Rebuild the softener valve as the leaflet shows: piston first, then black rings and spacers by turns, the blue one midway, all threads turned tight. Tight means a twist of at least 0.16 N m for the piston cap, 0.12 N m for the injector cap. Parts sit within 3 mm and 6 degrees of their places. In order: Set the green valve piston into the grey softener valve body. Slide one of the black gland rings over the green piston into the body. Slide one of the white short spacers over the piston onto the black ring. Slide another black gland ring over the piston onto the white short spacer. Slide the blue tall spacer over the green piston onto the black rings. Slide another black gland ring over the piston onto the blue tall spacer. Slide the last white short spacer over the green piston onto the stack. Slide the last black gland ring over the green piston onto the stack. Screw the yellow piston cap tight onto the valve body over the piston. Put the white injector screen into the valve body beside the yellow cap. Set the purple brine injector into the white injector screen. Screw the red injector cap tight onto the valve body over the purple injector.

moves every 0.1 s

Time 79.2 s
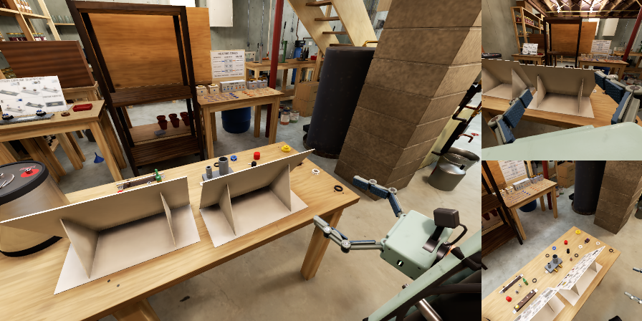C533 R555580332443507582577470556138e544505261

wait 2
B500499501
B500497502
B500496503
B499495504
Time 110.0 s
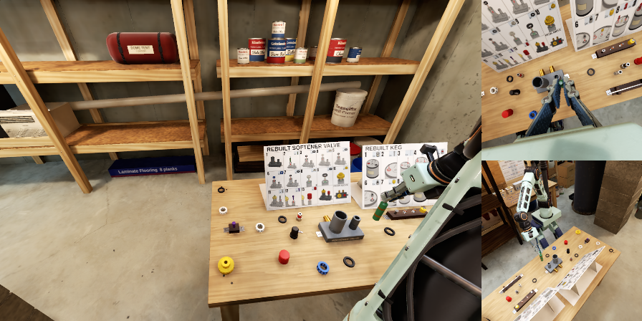C533 R620611364498589545600499505009e560513282

R473498496500494501500
R486499498500497501500
hold
hold
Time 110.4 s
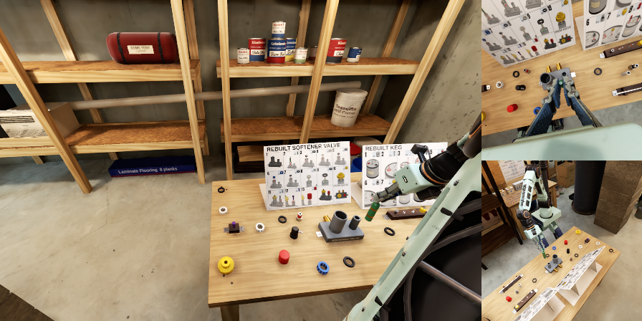C533 R614611363496589545600500509009e556511280

hold
R491500505
R481500510
R472500513
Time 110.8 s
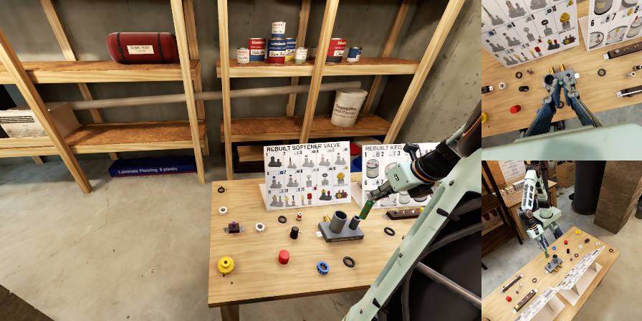C533 R609611366496589545600500508009e555510280

R469500515
R467503515
R471506514
R483516508
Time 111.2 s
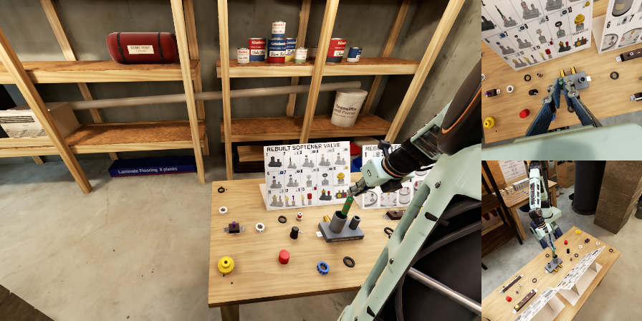C533 R596613372496589545600500508009e550509280

R494526503e511504507
R500531500500499501500
R501530499
R499529500
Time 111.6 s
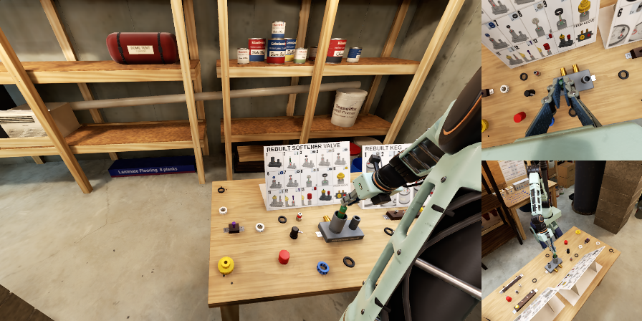C533 R595627373495589545600501509009e555512284

R500526499
R500520499
R500511500
R500507500
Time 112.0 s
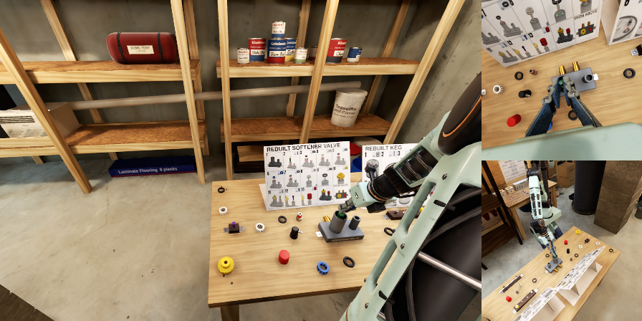C533 R595634373495589545600501509009e559514287

R500507500
R500507500
R500507499
hold
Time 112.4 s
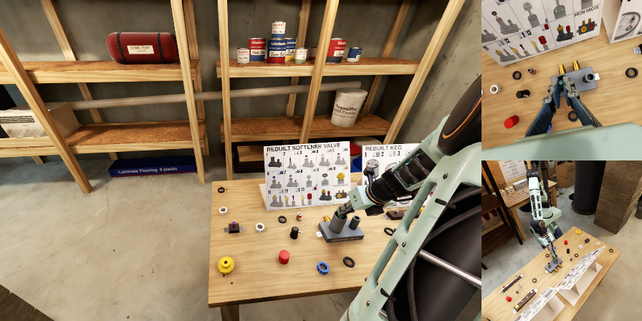C533 R595637373495589545600500509009e561515288

R500501500
hold
hold
R500501500500500500540
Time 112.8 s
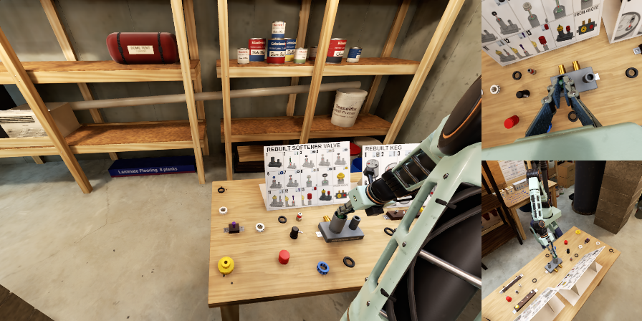C533 R595637373495589545600500509009e561515288

R500501500500500500540
R500501500500500500540
hold
hold
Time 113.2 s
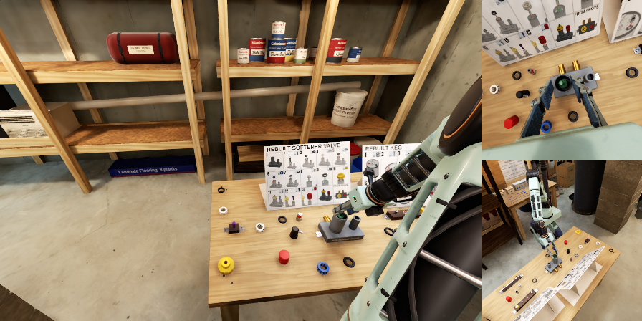C533 R595637372495589545600500509049e561515288

hold
hold
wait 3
R500489500
R499477500500498499500
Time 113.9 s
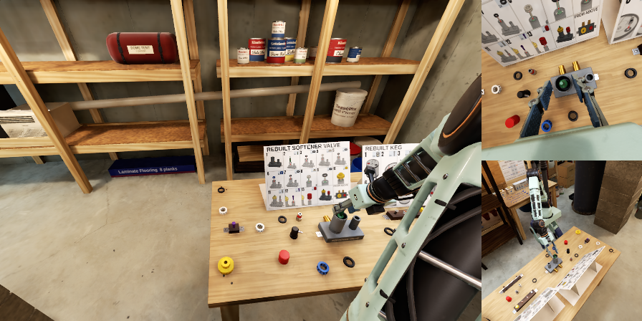C533 R595634372495589545600500509050e560514287

R495471502500488493500
R490474504500476486500
R486482506499466481500
R484490507499458477503
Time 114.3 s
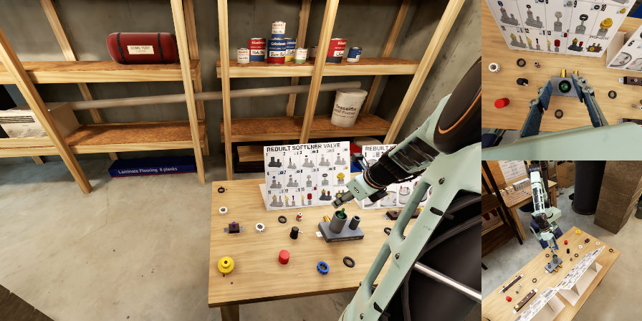C533 R591624374498590543585478548050e553511284

R483499507499455476500
R483505506499455476500
R482509506498455476500e501501501
R482511506498454476500
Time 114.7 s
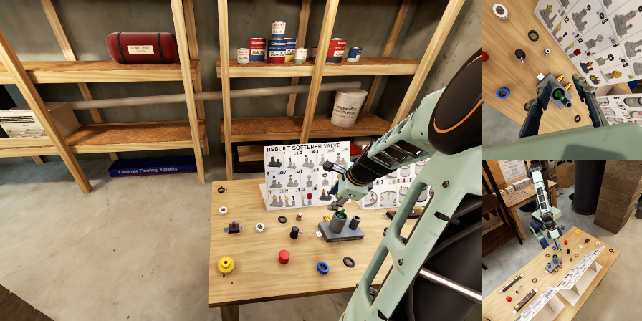C533 R583627377503591541522459589053e552510283

R483510507497455477500
R482510507496455477500
R482511507496454477500
R482511506496454477503
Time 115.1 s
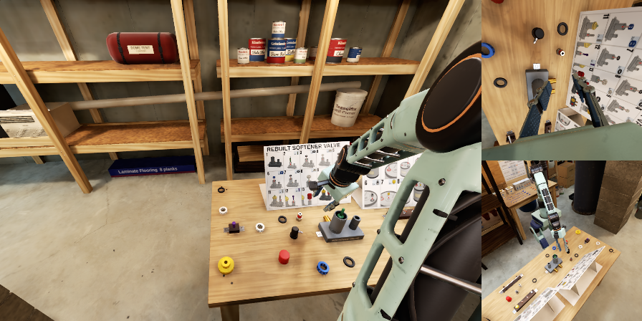C533 R575631380507592540446470578053e552511286

R482511506495454477500
R481511506495455478500
R481511506494454478500
R482511506493454478500e501505511
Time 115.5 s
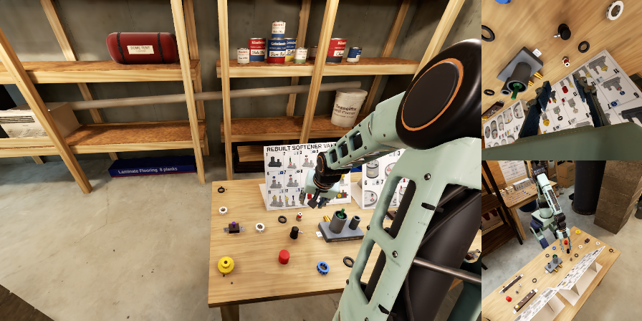C533 R567636383511592538403502523056e551513291

R483510507492454478500e501505512
R483510506492455478500e499505513
R482511506492454479500e499505513
R482511506491454479500e500507514
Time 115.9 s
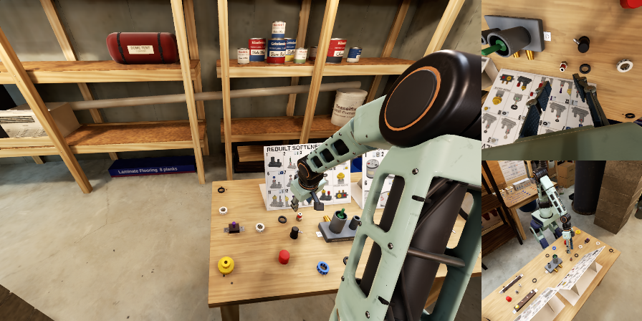C533 R559641386515592536417532454056e551515296

R482511507491454479500
R483511506490454480503
R484512506490455480500
R485513505489455480500
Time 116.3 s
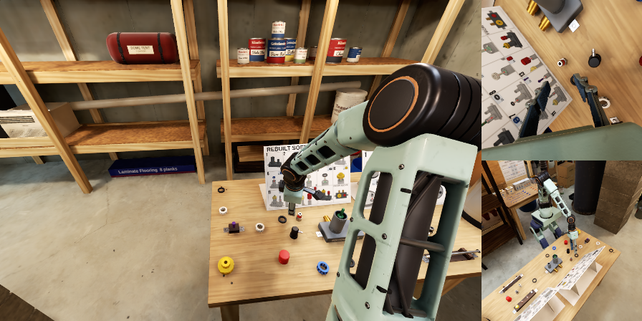C533 R552646388520592534480538410059e551519303

R486515504488454481500
R488517504488453481500
R490518504488455481500
R490518504488456482500e504515519
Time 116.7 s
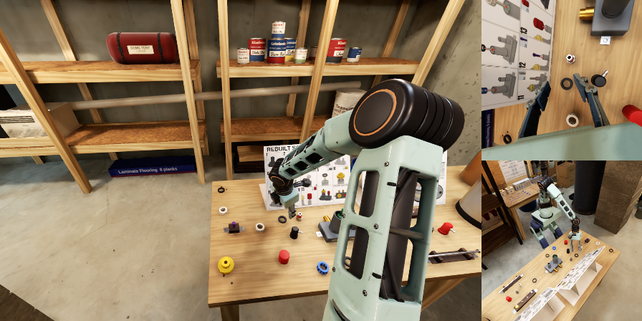C533 R547654390524592532553515416059e552525311

R492514503490465486500e504513514
R496509502494476490500e501508509
R497505501497487495500
hold
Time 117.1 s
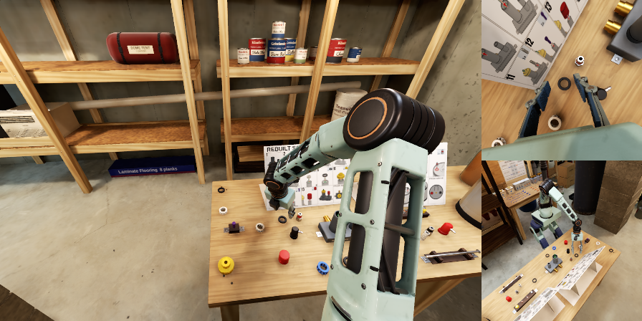C533 R545658391526591531577500436059e553529316

hold
hold
R501509499500501500494
R502518499500500500491
R501520500
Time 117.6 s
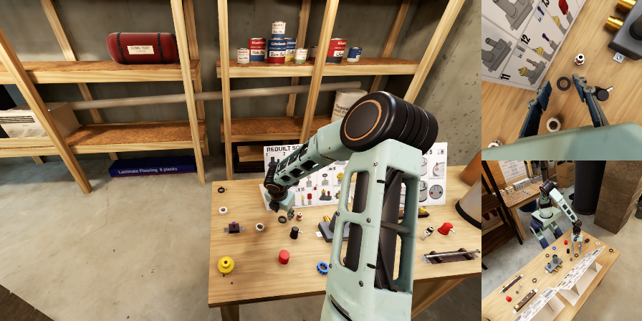C533 R545662391526591531577500436050e553531318

R500516500
R500513500
R500509500
R500505499
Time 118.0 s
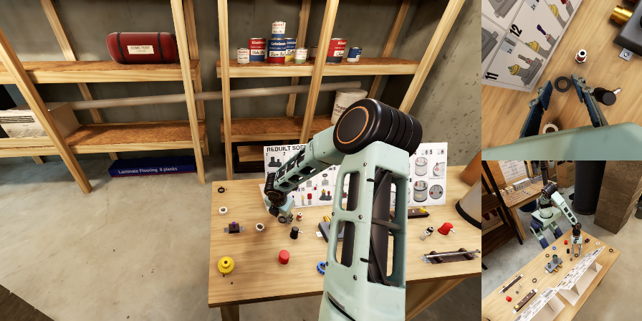C533 R545667391526591531577500436050e553534321

hold
hold
R500500500500501500495
R500498500500501500490
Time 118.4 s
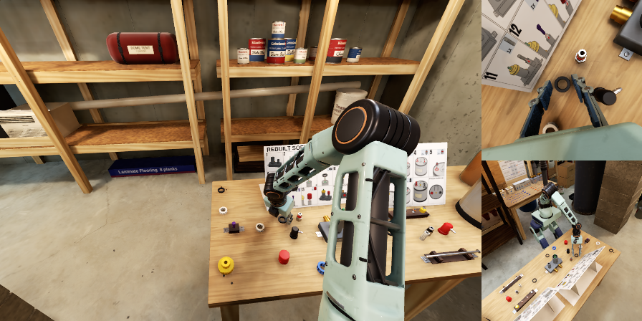C533 R545667391526591531577500436046e553534321

R500497500500500500460
R501498500500500500460
hold
hold
hold
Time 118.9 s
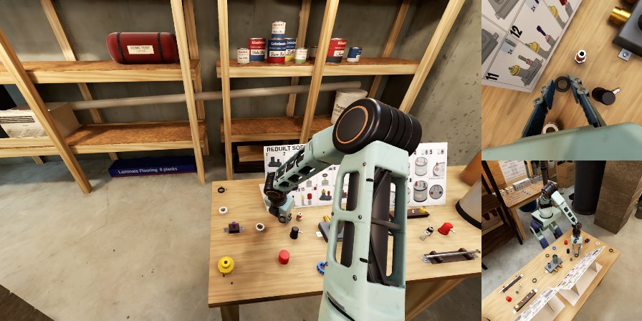C533 R545667391526591531577500436036e553533321

R500490500
R501480499500502500500
R507469496500505500500
R515464492500508500500
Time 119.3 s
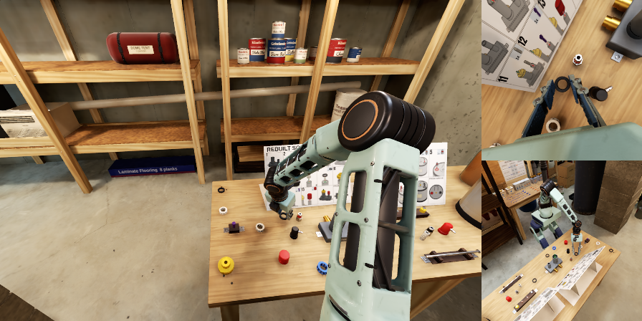C533 R547659390527591531574500433036e552529316

R525466487499510501500e508481473
R532470484499511501500e510483472
R535472483499511500500e507484472
R535471482499510499500e503485472
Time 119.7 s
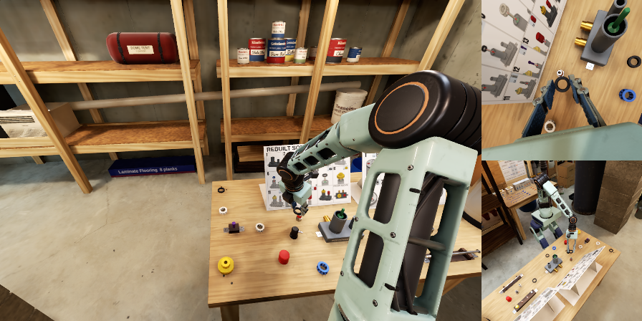C533 R559644383531592526563501422036e555520303

R535471482500510499500e501485472
R535471482500511500500
R535471482500511500500
R533473483499510499500
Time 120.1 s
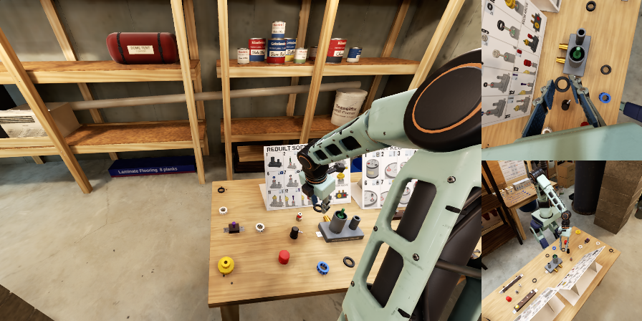C533 R575631375534592521550501413036e555514291

R525479487499507499500
R517486492500505499500
R508494496
R503498499
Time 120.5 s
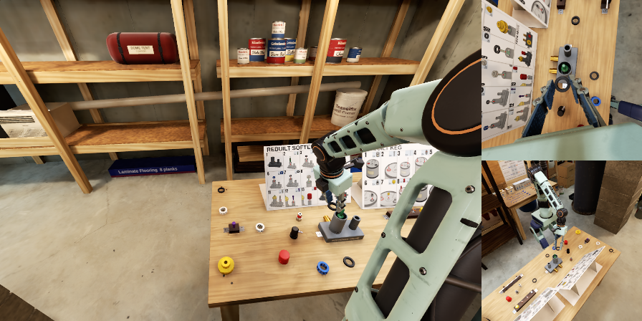C533 R583625371537591518543500410036e554512286

hold
hold
R509501502
R519501504
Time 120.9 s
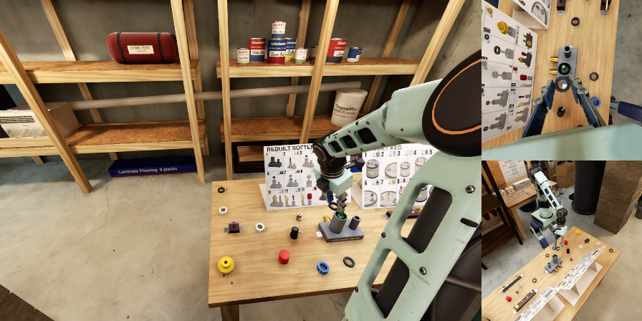C533 R585625372537591518543500410036e555512286

R527503505
R528506505
R519515504
R507523502
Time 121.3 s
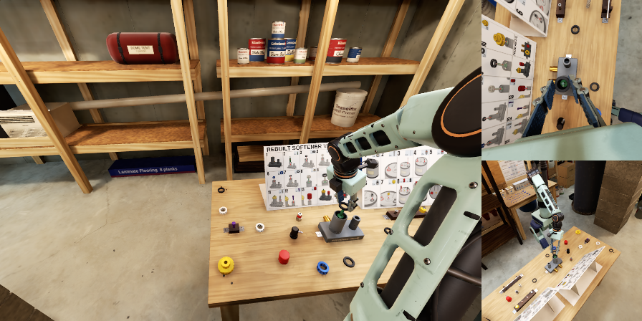C533 R595628374536592517543500410036e560515289

R500525500
R499521499
R499514500
R500508500500501500514
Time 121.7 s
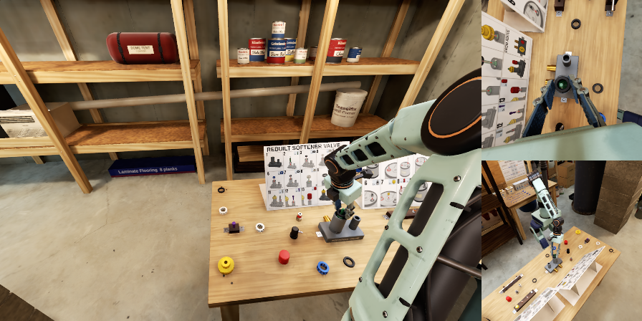C533 R595637374537591518543500410036e562518293

R500503500
R500501500
hold
hold
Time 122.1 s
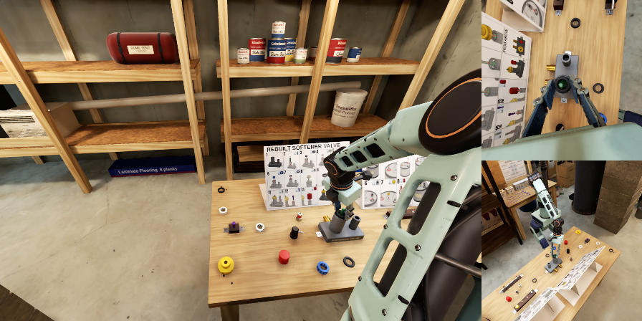C533 R595638374537591517542500409036e563518294

hold
hold
hold
hold
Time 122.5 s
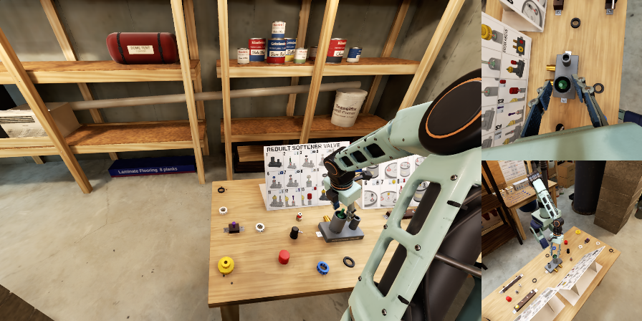C533 R595638374537591517542500409050e563518294

hold
R500489500
R499477500500499500500
R493469501500497500500
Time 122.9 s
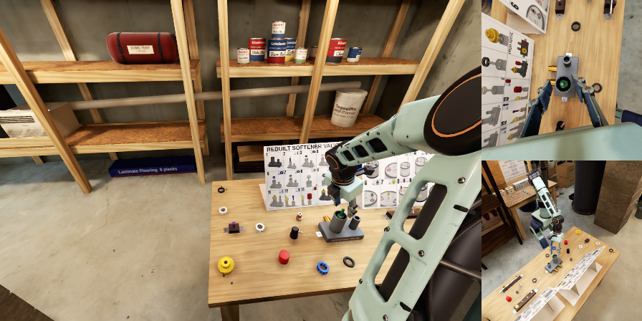C533 R595632374537591518543500410050e561516291

R485471504499495501500e492492485
R470486509499492501500e493496494
R458504511500490500503e493499505
R450513513500489500500
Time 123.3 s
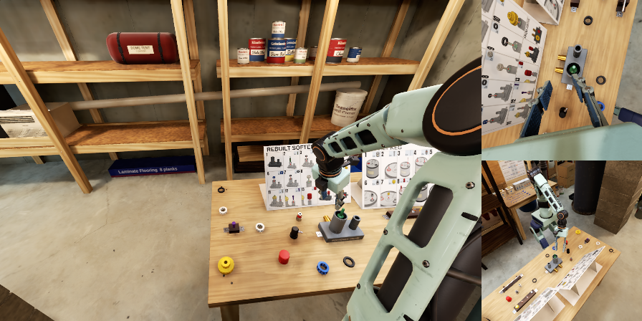C533 R580628378534591522555500416052e557514289

R450513513500490500500
R451513512500490501500
R450512512500490501500
R450512513500490501500
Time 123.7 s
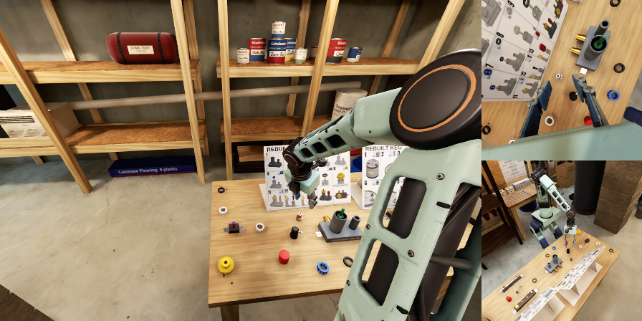C533 R557633383530592527567500426053e554515295

R450513513500489501500
R451512512500489500503
R450512512500490500500
R450512513500490501500e493512522
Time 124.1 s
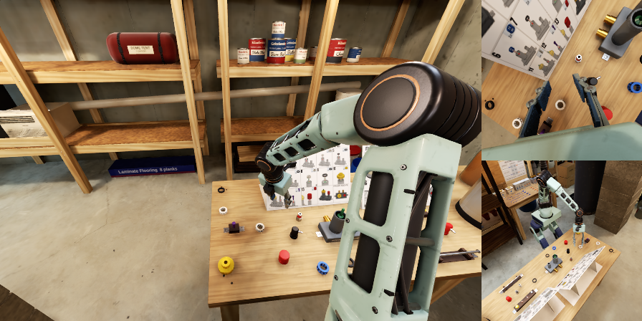C533 R535639389525592531578500437056e549519304

R451512513500489501500e493513522
R452513513500490501500e489514522
R450513513501490501500e486515523
R451514512501489500500
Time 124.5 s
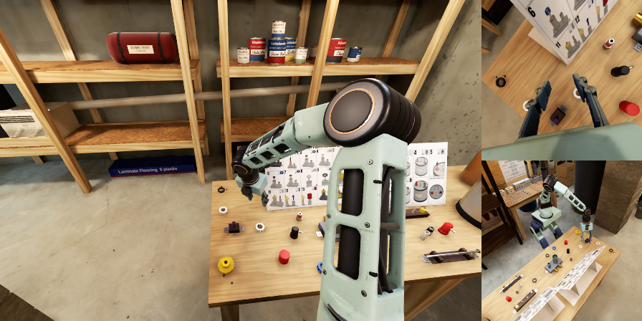C533 R514644394520592534586500450056e544525314

R451515512501489500503
R451516513501490500500
R452517513502490500500
R453516512502489500500
